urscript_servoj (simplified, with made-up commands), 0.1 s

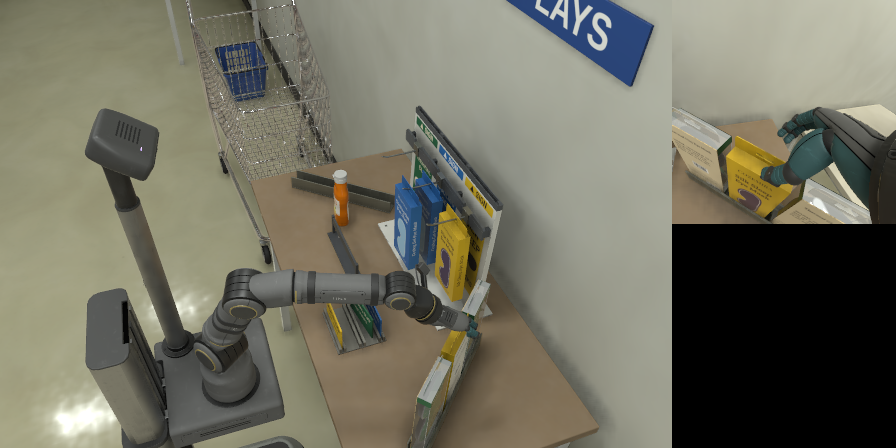R joints 53 18 35 78 -7 42 36, 578 -184 308, 33 31 -89, 69 -72 0, 46, tips 12 10 104, 20 69 106, 6 68 105. Torso joints 577. Base. Camera 121 -859 1344, 19 71 -68, 96 -29 -3
servoj([0.9173, 0.3099, 0.6171, 1.3686, -0.1291, 0.7408, 0.6356])
rq_move(108)
set_thumb([0.012, 0.010, 0.104])
set_index([0.020, 0.069, 0.106])
set_middle([0.006, 0.068, 0.105])
set_torso([0.577])
set_base([0.000, 0.000, 0.0000])

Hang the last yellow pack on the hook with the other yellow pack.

servoj([0.9236, 0.3070, 0.6127, 1.4368, -0.1247, 0.6753, 0.6322])
set_thumb([0.013, 0.010, 0.105])
set_middle([0.005, 0.068, 0.105])
